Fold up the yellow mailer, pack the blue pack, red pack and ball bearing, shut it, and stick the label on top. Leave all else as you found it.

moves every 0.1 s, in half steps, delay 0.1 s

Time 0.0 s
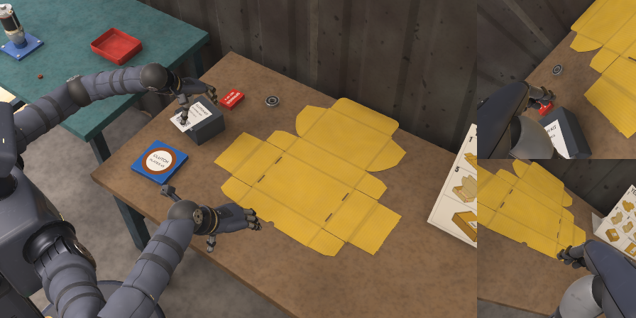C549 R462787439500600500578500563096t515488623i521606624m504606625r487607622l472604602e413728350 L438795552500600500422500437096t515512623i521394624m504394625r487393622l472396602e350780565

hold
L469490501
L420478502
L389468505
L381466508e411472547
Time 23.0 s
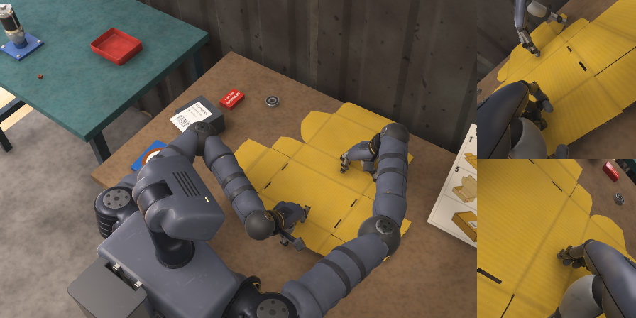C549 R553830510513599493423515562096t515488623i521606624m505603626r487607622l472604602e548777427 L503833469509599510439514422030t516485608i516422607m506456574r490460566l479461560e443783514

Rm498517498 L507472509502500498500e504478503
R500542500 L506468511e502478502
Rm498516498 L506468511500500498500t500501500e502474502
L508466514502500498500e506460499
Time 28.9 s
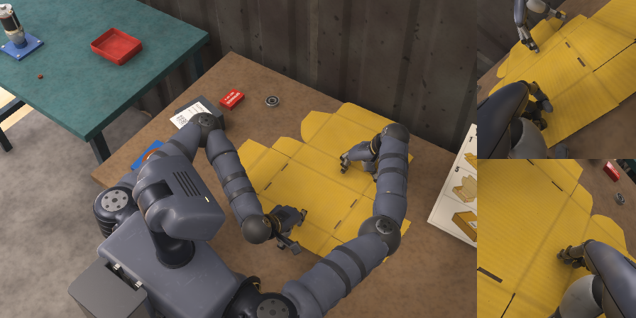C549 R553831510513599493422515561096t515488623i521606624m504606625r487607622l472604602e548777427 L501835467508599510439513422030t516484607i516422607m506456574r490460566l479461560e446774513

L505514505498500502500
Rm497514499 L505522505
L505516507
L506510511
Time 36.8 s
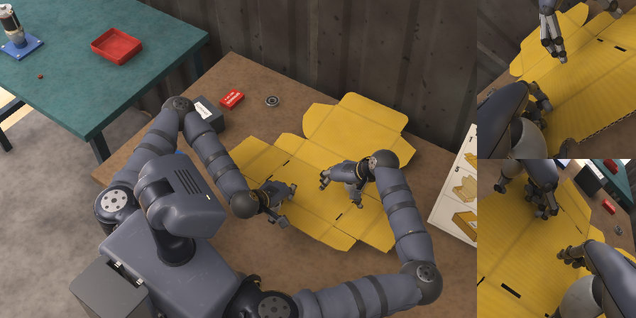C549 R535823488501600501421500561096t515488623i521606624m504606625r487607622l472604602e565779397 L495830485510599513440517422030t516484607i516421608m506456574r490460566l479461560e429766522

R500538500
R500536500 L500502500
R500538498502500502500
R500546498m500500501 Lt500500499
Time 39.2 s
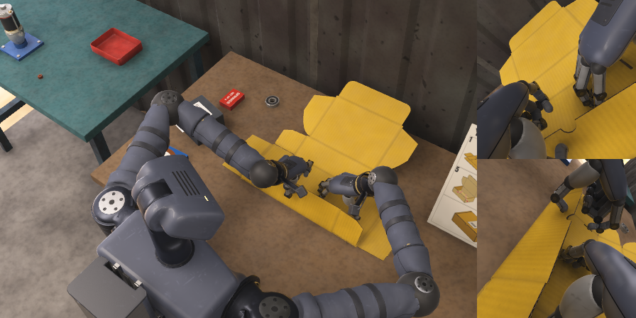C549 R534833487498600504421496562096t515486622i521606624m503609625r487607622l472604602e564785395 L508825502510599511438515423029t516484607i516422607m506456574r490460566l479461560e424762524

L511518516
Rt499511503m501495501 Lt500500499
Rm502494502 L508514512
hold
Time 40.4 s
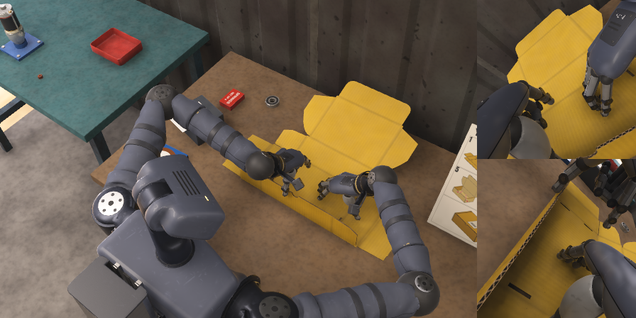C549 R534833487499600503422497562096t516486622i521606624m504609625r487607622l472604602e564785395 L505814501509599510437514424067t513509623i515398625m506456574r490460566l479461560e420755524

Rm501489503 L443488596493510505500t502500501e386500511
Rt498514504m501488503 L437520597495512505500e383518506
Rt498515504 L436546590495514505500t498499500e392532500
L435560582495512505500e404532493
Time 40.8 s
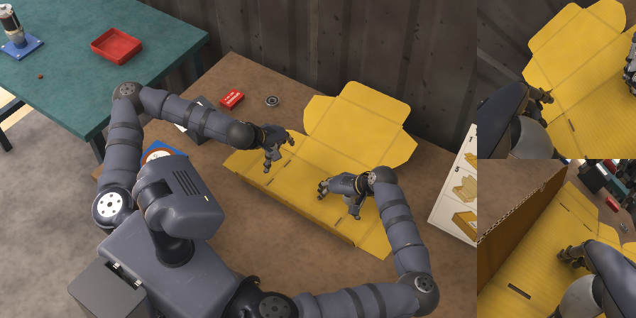C549 R534833487498600504422496562096t516486622i521606624m504608625r487607622l472604602e564785395 L493810519506600506430509429069t516511624i515397625m506456574r490460566l479461560e397754527

Rt498516504m500488502 L432564577495512503500e411528487
L432562574495512503500
Rm500487502 L442556563497508504500
Rt499517504m501487502 L457552547497506504500
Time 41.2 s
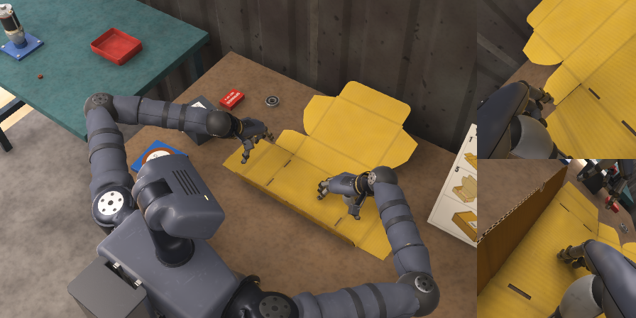C549 R534833487498600504422496562096t515486622i521606624m504608625r487607622l472604602e564785395 L477823535504600502424505436068t515510623i515397625m506456574r490460566l479461560e377761524

L479550527
Rt499519505m501487502 L496546511
L504538503
R507534495m501486502 L508530501
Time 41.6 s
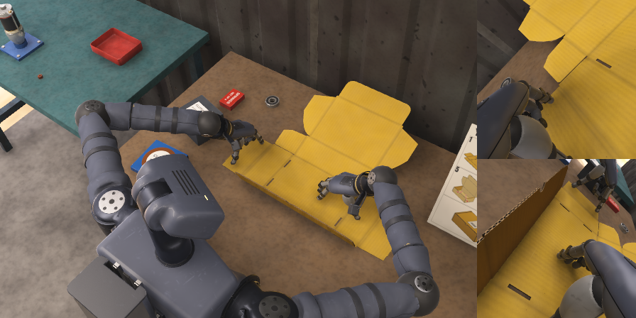C549 R534833487498600504422496562096t515485622i521606624m504608625r487607622l472604602e564785395 L470833542503600501422503438068t515510623i515397625m506456574r490460566l479461560e372765523

R505504495t498519505 L504536501t502498501
R506470499498500502500t499518504m501486502 L500544502t503496502
R514442515499512504500e508466501 L496544501500500500500t503493503i501499500
R527430529501524504500t501493499m500508499 Lt505491503i502497499e502508502
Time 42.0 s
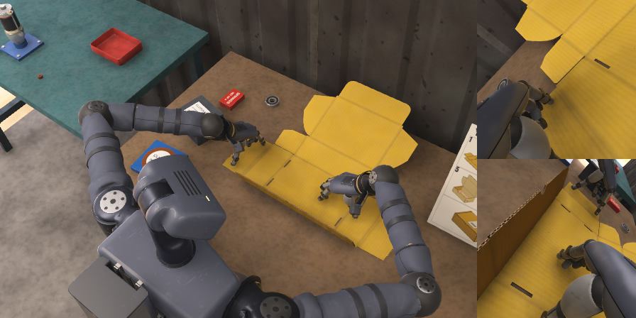C549 R534831486498600503422497562084t513501626i521606624m505595627r487607622l472604602e564784395 L472834542503600502422503438074t512516621i513399625m506456574r490460566l479461560e373766523

R542446540503538505500t502486497m499511499 Lt506489504i503497500
R553464548505548505500t501485497m499511499 L494544501t506489504
R556470550507550505500t501490497m499505499 Lt506487504i503497499
R556468552507552505500m500502499 Lt506486504
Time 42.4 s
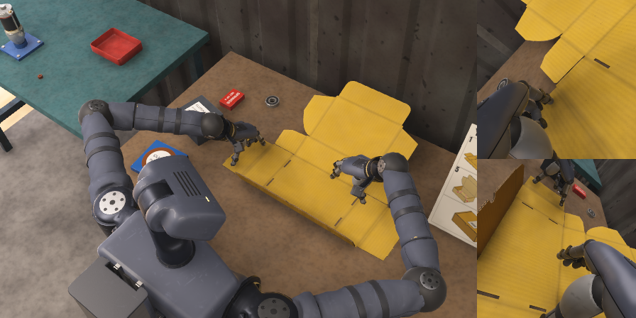C549 R543818493496600506441493581096t515493624i521606624m504604626r487607622l472604602e566777395 L472834542502600501421503438074t513516621i514398625m506456574r490460566l479461560e374765523

R556470552508552503500 Lt507485505i503498500
R554472550508552501500 Lt507484505i503498500
R554472550506552501500 Lt507483505
R554472552506552501500e495470519 Lt507482505i503499500
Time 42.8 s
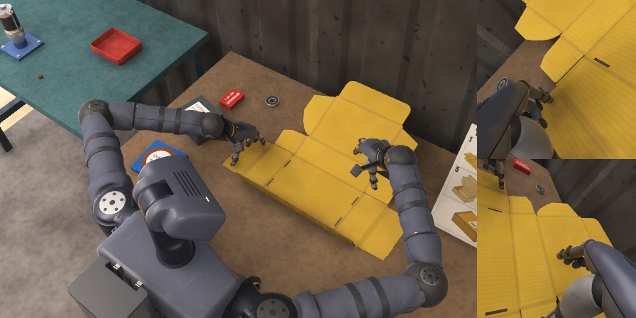C549 R555810503497599514478486596096t515487623i521606624m504606625r487607622l472604602e566773396 L472834542502600501421502438073t513515622i515396624m506456574r490460566l479461560e374765523

R556472554508552499500e494464525 Lt505488504i502501501
R554472552509552497500e491470531 Lt503489504i501506502m500500499r500500499l500500499
R554472552507552497500e485480540 Lt502486504i501510503m500500497r500500497l500500497
R554472554507552497500e479476549 Li501511503l501500497
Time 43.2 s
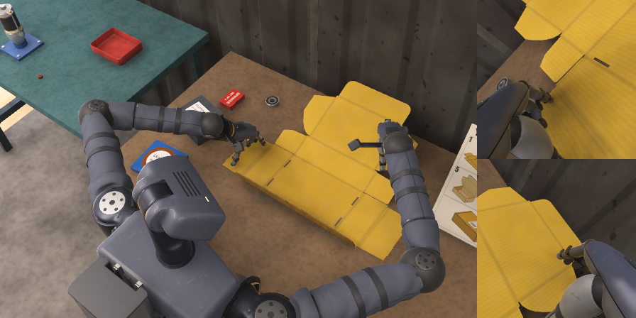C549 R567803513503598520517480597096t515487623i521606624m504606625r487607622l472604602e564767401 L472834542502600501421502438073t513515622i515396624m506456574r490460566l479461560e374765523

R554474554507552497500e474478556 Lt502484505i501511503m500500497r500500497
R548474551505548495500e468478557 L492544501t503485504i501508502m500500497r500500497l501499497
R528488535503530496500 Lt503486504i501507502m500500497
Lt503487505i502505502m501500497r500500497
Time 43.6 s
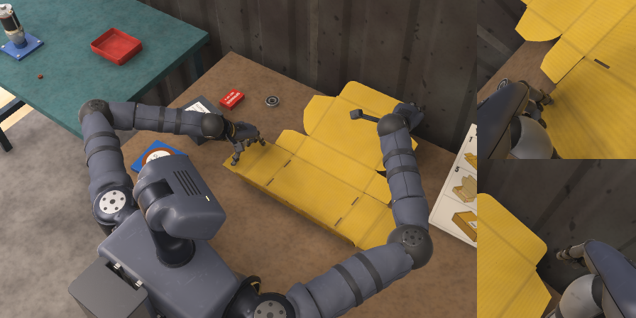C549 R579795523513597522552475582096t516487623i521606624m504606625r487607622l472604602e559762413 L472834542503600502421503438073t512516621i513400625m506456570r490460562l479461556e374765523

Lt503489505i502503501m501500497l500500498
R501506506 Lt503490505i502502501r500499499l500499499
R503506507 L494544501t503491504i502501501m500500501 B500500501
R506506501 L498544500t503492503i502501500r499499502l500500502 B500500504
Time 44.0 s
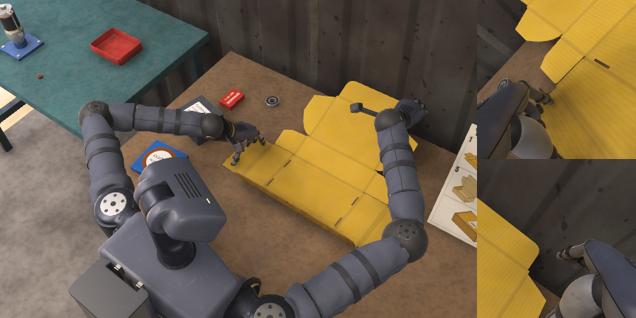C549 R580795524514597522555474579096t516487623i521606624m504606625r487607622l472604602e557761415 L472834542503600502422503438073t512516621i514398625m507456566r491460559l479460554e373766523

R511506496498502500500 L502544498500502500500m499500503 B500500509
R513506494498504500500 L505544497t503492503i501500500m500500503r500500503l500501503 B500500513
R514504492500504500500 L505544497500502500500t502489504i500503501l500501501 B500500516
R516502489500504500500 L505544497500502500500t502489503i500504501m500500499r500500499 B500500517
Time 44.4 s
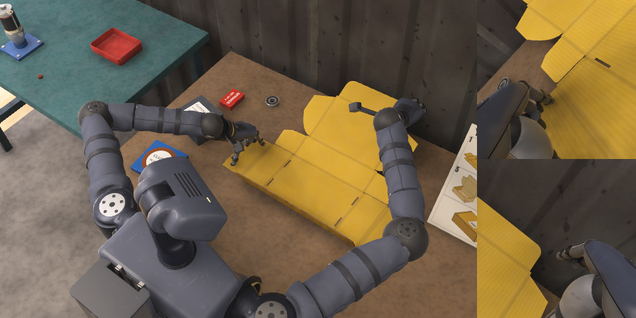C549 R579795526514597521554474580096t516487623i521606624m504606625r487607622l472604602e558761416 L471834542502600501422502438073t514515622i515398625m506456569r490459562l479460556e373766523

R516504489 L502546498500502498500t500489503l500500498 B500500516
R517504487498504500500 L502546498502502498500i499507502m500500497r500500497 B500500512
R517504487 L502546498502502500500t497494502i499504501r500499498 B500500507
R517504487500504500500 L504546499502502500500t497496501i499502500r500499499
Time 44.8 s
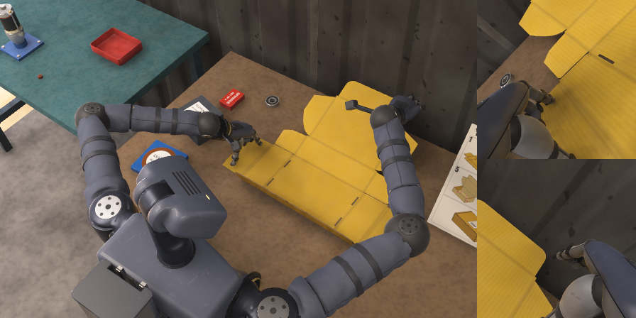C549 R577795528514597522553474581096t516487623i521606624m504606625r487607622l472604602e559762418 L469834542502600500423502436067t519510623i516399625m506456568r490459561l478460555e371766521

R519504487500504500500 L505546497502504498500t497496501i499501500m500500501r500500501l501500501
R514504492 L505546497t498495501i500499500m500500502r500500502
R509506497498502500500 L502546498t499492502i502499500
R506506503 L498546498r500500501l500500501
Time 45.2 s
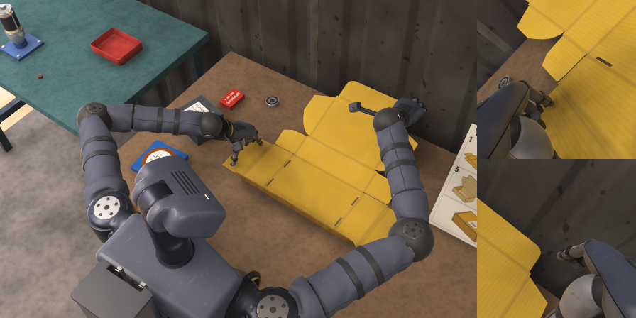C549 R579794525515596522554473580096t516487623i521606624m504606625r487607622l472604602e561762415 L471834542502600501422502437071t515515622i512402626m507456568r490459561l479460555e373766522

R505506505 L498546498t501492503i503497500m500500501
L498546498r500501501l500500501
Lt501492503m500500502r500501502
Lt502491503i504498500
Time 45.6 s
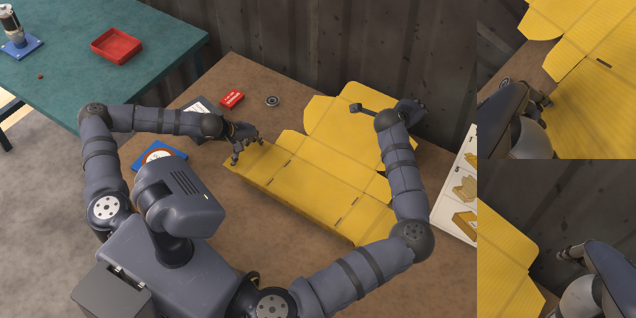C549 R580794524515596522555474579096t516487623i521606624m504606625r487607622l472604602e561762415 L472834542503600502422503437072t513516621i511402625m507456570r490459562l478460556e373766522

L503506507500500500500
L501508506t503491503i504498500
L503518505
L498524498t501495502l500500501
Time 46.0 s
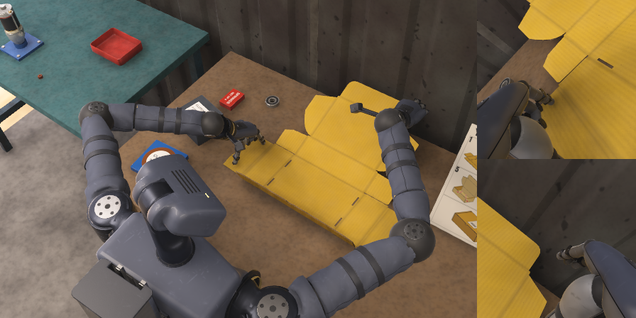C549 R581795525515597521555474579096t516487623i521606624m504606625r487607622l472604602e561762414 L472833543502600501422503437070t514514622i515400625m506456571r490460563l479460557e374766522

R498500502 L496530499m500500501
L496536501r500500501
L496542499i501499500
L494542499
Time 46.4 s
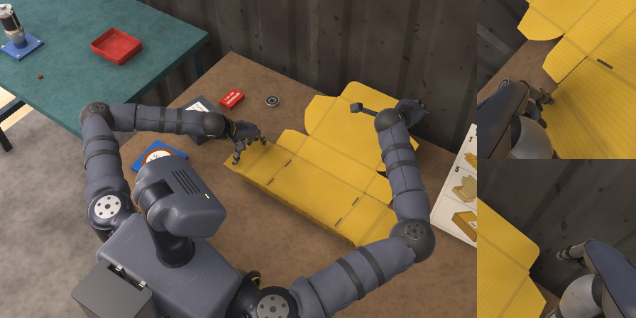C549 R580795524515597521555474579096t516487623i521606624m504606625r487607622l472604602e561762415 L473834543502600501422503437072t513515622i515399625m506456572r490460564l478460558e374766522

hold
Li501499500
Lt503490503i501502500m500500499r500500499
Rt499499500 Lt503489504i501503501m500500498r500499498l501500498
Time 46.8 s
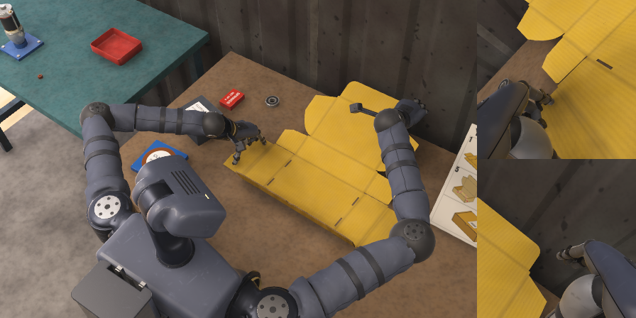C549 R580795524515596521555474579096t516487623i521606624m504606625r487607622l472604602e561762415 L473834543502600501422503437072t513515622i514399625m506456572r490460564l478460558e374766522

Rt506503502i500503499m500501500 Lm500500497r500500497
R503504505t537526501i501509496m500509499r500504499 L494544501m500500497r500500497l500500498
Rt558558487i503525486m500523495r498513495l497504497 Lm500500497r500499498l500500498
Rt552584467i505530479m500539483r496528485l494509493
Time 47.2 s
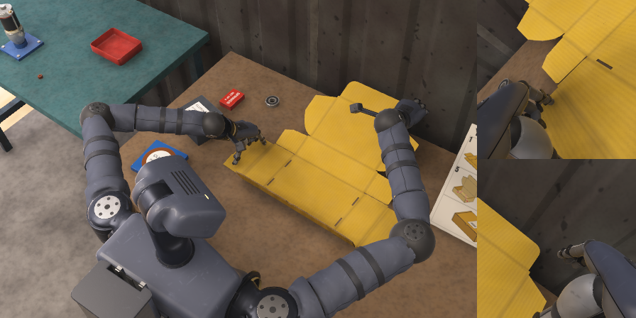C549 R580795524515596521555474579096t537499625i521610622m504611625r487609621l472604602e561762415 L473834543502600502422503437072t512515622i514400625m507456569r490460561l479460556e374766522

Rt512590453i505530475m500536479r496531480l490516486
Rt484565462i503516484l491516485
Rt481532481i501505495r499509492l494508492
Rt491509495i500499501l497503496
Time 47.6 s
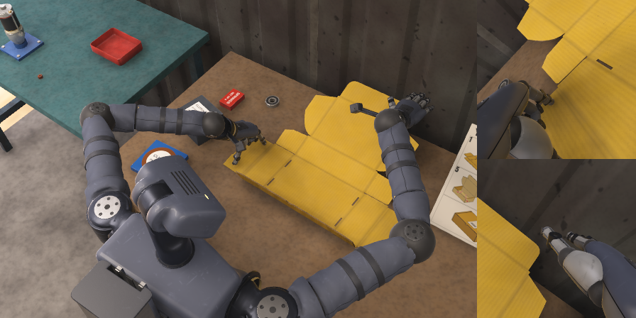C549 R580795524515596521555474579034t565596579i526640602m504651604r483641602l463618591e561762414 L473834543502600502422503437072t512515622i514400625m507456567r490458560l479460554e375766522

Rt498501500i499482510m501489508r500495504l499500499
Rt501498502i498460510m501464516r501477513l501492504
Rt501497502i497449501m501446510r503454512l504473508
Rt503497501i498461492m500447499r503450503l506458502
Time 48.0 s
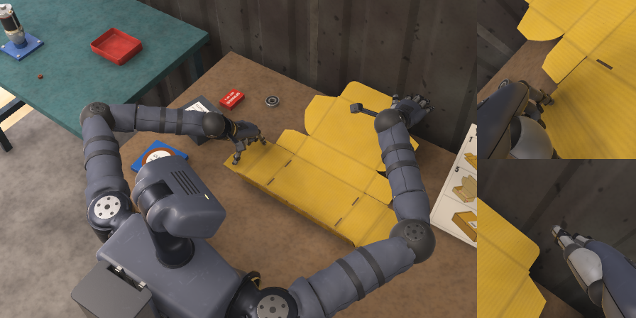C549 R580795524515596521555474579005t561599578i524610614m505628617r484628610l462613595e561762414 L473834543502600502422503437072t512515622i514400625m507456567r490458560l479460554e375766522

Rt504497500m500467493r502462494l505464495
Rt503498500
Rt501498501i500498499m500496498r500493496
Rt501498502r500497497l500496497
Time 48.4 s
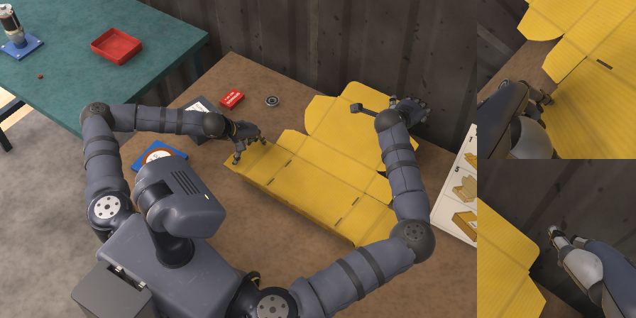C549 R580795524515596521555474579000t564596578i523581605m505585612r487581608l468571593e561762414 L473834543502600502422503437072t512515622i514400625m507456567r490458560l479460554e375766522

Rt510494495r500498498
Rt510495492 Lr499500499l500499499
Rt520490491
Rt535473487
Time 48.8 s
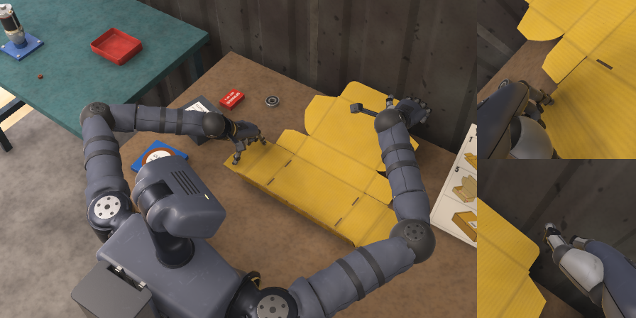C549 R580795524515596521555474579000t573592573i523580605m505584611r487579606l468568591e561762414 L473834543502600502422503437072t512515622i514400625m507456567r490458560l479460554e375766522

Rt534471488
Rt529467486
Rt520463484
Rt514465484
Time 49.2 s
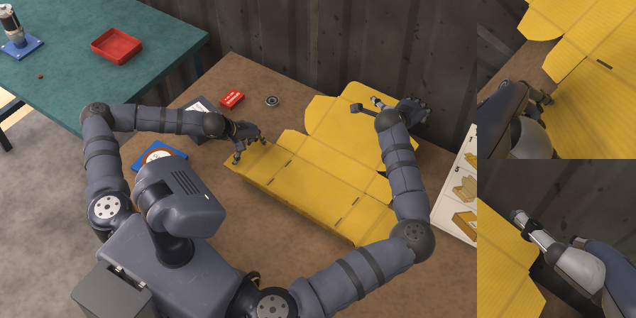C549 R580795524515596521555474579009t611559560i523580605m505584611r487579606l468568591e561762414 L473834543502600502422503437072t512515622i514400625m507456567r490458559l478459554e375766522

Rt509467484
Rt504470485
Rt501471486
Rt499478489
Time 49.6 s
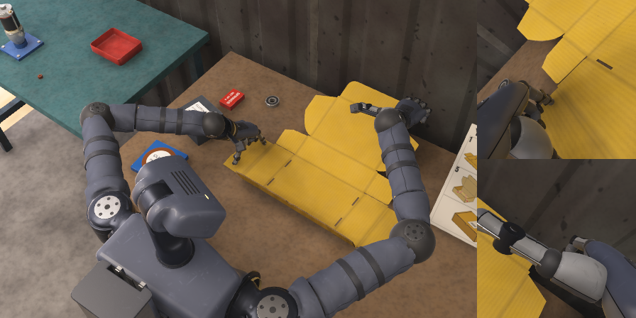C549 R580795524515596521555474579049t623518540i523580605m505584611r487579606l468568591e561762414 L473834543502600502422503437072t512515622i514400625m507456567r490458559l478459554e375766522

Rt499487493
hold
hold
R502508511
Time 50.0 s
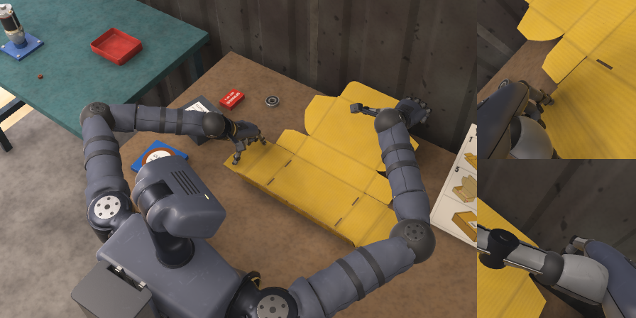C549 R580795524515596521555474579066t622501532i523580605m505584611r487579606l468568591e561762414 L473834543502600502422503437072t512515622i514400625m507456567r490458559l478459554e375766522

R502510513
hold
R501506508
hold
hold
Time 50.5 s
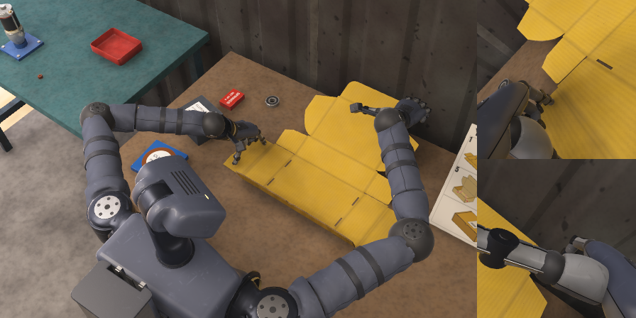C549 R580795525515596521555474579066t622501531i523580605m505584611r487579606l468568591e561762415 L473834543502600502422503437072t512515622i514400625m507456567r490458559l478459554e375766522

R519540530
R536574551
R537590555
R532584548 L494542501
